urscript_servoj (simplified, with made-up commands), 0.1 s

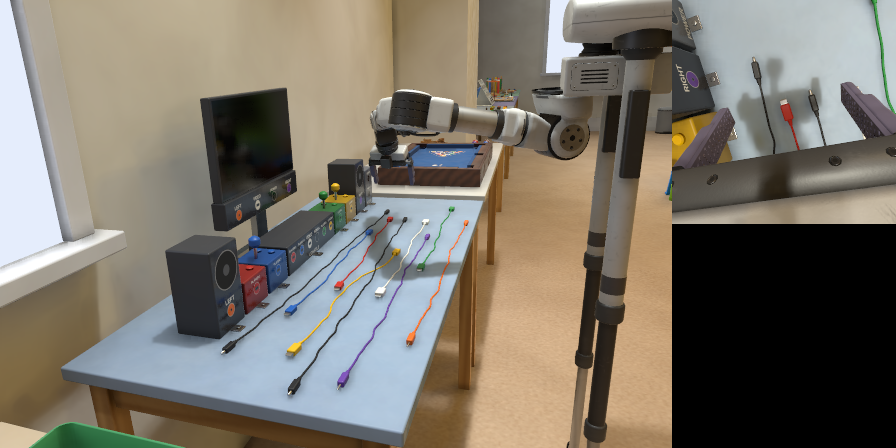R joints -30 103 97 102 -113 -58 28, 709 -271 135, -3 -42 -91, -100 7 0, 110. Torso joints 593. Base. Camera 301 1341 500, 34 -89 -29, -94 -34 -6
servoj([-0.5258, 1.7994, 1.6971, 1.7805, -1.9724, -1.0074, 0.4887])
rq_move(0)
set_torso([0.593])
set_base([0.000, 0.000, 0.0000])

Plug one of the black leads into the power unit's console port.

servoj([-0.4567, 1.7400, 1.7453, 1.6875, -1.9332, -0.9883, 0.5181])
rq_move(93)
set_base([0.000, 0.000, 0.0001])
